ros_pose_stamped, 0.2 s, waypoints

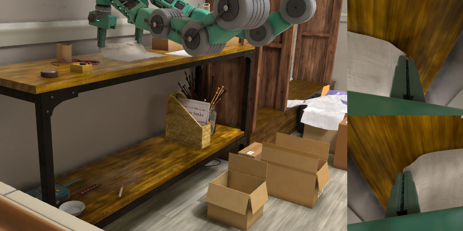R 667 -114 817, 12 0 -99, -99 1 -12, 1. L 671 112 818, 12 0 -99, 99 -1 12, 1. Base. Camera -506 1274 1024, 55 -79 -28, -82 -58 3
right_pose: {position: {x: 0.6669, y: -0.1141, z: 0.8170}, orientation: {x: -0.703, y: 0.709, z: -0.041, w: 0.042}}
right_gripper: {position: 0.0014}
left_pose: {position: {x: 0.6710, y: 0.1124, z: 0.8177}, orientation: {x: 0.711, y: 0.701, z: 0.041, w: 0.042}}
left_gripper: {position: 0.0014}
base: {forward: 0.0000, left: 0.0000, turn_left: 0.000}

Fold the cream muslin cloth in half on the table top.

right_pose: {position: {x: 0.6607, y: -0.1143, z: 0.8280}, orientation: {x: -0.702, y: 0.708, z: -0.052, w: 0.053}}
right_gripper: {position: 0.0005}
left_pose: {position: {x: 0.6634, y: 0.1125, z: 0.8276}, orientation: {x: 0.710, y: 0.700, z: 0.052, w: 0.054}}
left_gripper: {position: 0.0000}
base: {forward: 0.0000, left: -0.0001, turn_left: 0.000}
